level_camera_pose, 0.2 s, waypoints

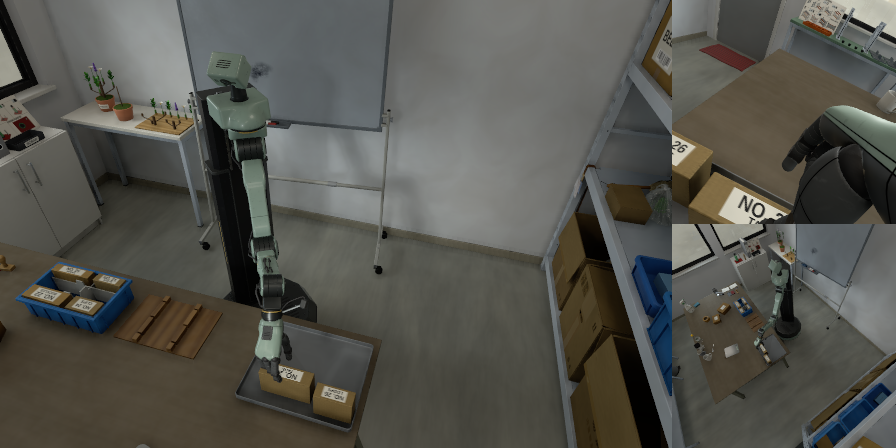R -146 1169 758, 22 97 -6, -28 1 -96, 39, tips 19 16 149, 20 96 150, 8 52 89, -13 48 80. Base. Camera 1334, 1 62 79, 100 -2 0
R463792439522597494472501404039t500500500i500500500m500500500r500500500 B500500500

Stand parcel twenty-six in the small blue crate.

R475791435528596491472500404039
